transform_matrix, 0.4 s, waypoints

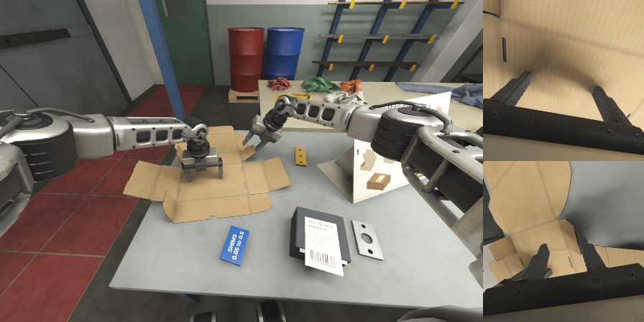R 623 -123 73, 23 47 -85, -9 -86 -50, 51. L 528 67 15, 0 0 -100, -1 -100 0, 104. Base. Head -8 44. Camera 119 -12 476, 71 -10 -69, -14 -99 0
right matrix: 0.969 -0.093 0.228 0.623 -0.192 -0.864 0.466 -0.123 0.154 -0.496 -0.855 0.073; gripper: 0.051
left matrix: 1.000 -0.011 0.002 0.528 -0.011 -1.000 0.001 0.067 0.002 -0.001 -1.000 0.015; gripper: 0.104
base: 0.000 0.000 0.000
head: -0.139 0.766

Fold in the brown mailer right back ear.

right matrix: 0.971 -0.098 0.219 0.625 -0.197 -0.848 0.492 -0.074 0.137 -0.521 -0.843 0.079; gripper: 0.040
left matrix: 1.000 -0.012 -0.004 0.527 -0.012 -1.000 0.000 0.065 -0.004 0.000 -1.000 0.007
base: 0.000 0.000 0.001
head: -0.140 0.765
